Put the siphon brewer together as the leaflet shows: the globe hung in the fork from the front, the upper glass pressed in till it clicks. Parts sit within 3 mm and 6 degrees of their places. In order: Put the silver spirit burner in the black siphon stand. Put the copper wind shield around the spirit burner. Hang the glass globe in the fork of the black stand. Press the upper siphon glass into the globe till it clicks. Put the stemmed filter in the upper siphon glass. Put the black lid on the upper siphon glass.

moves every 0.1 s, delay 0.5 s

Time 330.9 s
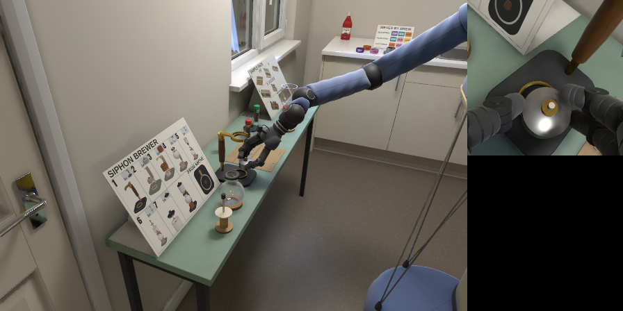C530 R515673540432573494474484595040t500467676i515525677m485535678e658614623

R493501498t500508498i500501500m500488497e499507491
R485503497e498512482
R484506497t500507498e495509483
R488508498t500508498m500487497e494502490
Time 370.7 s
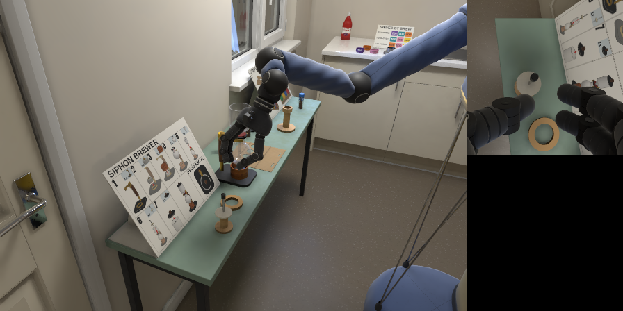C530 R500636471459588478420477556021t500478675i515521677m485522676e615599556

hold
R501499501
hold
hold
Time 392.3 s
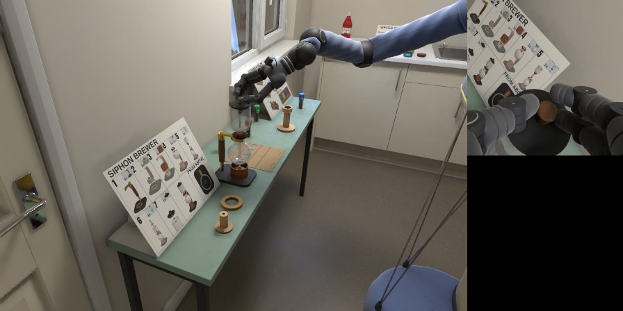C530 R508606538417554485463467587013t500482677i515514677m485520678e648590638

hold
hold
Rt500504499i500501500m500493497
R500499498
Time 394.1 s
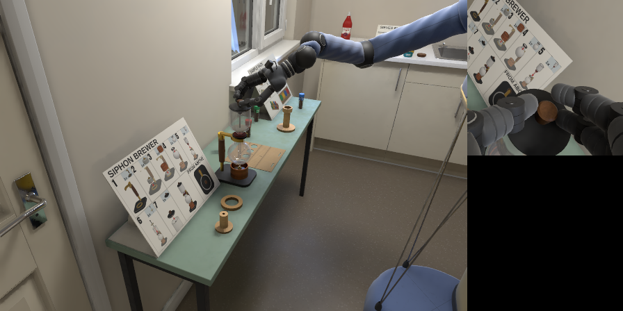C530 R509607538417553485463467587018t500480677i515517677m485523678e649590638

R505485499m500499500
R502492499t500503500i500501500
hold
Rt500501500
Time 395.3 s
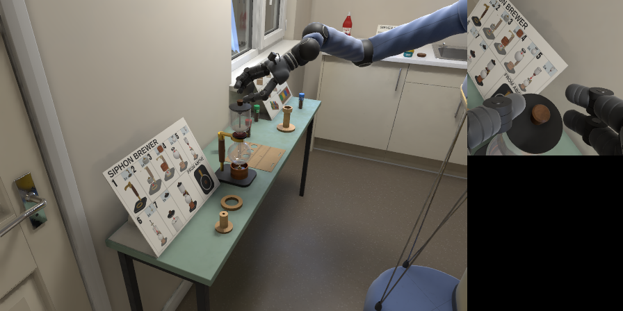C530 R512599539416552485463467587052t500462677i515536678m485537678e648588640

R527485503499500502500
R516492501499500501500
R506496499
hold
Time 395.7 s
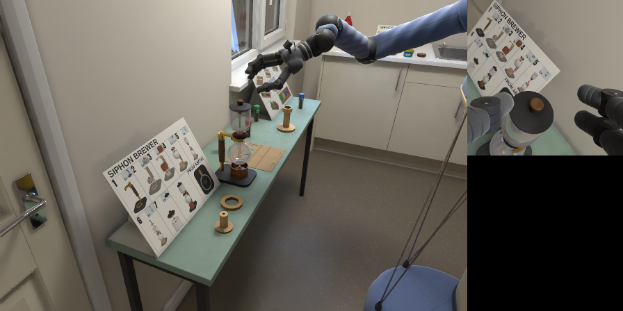C530 R526588542413546483465466587066t500455676i515544678m485544678e657587647

hold
hold
hold
hold
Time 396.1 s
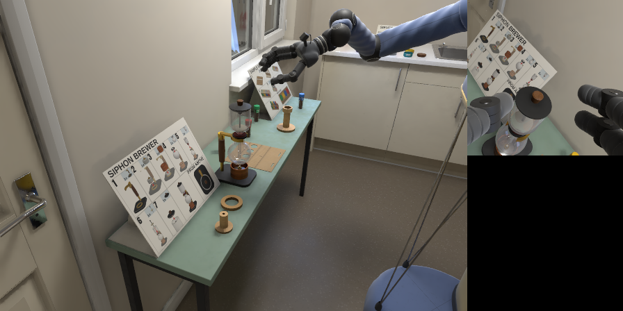C530 R534584543412544483466466588067t500455676i515544678m485544678e661586651

hold
hold
hold
hold
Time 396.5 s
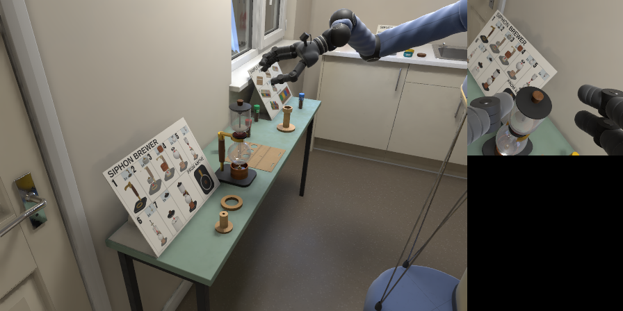C530 R534584543412544483466466588067t500455676i515544678m485544678e661586651

hold
hold
hold
hold
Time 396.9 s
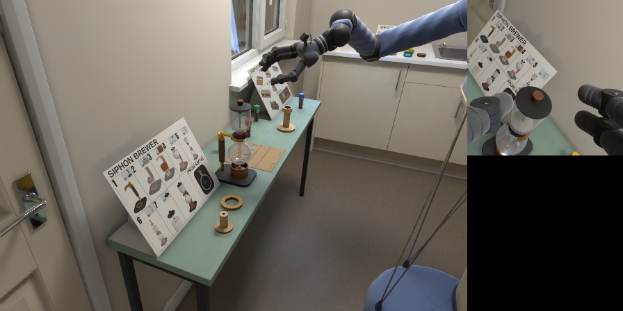C530 R534584543412544483466466588067t500455676i515544678m485544678e661586651

done
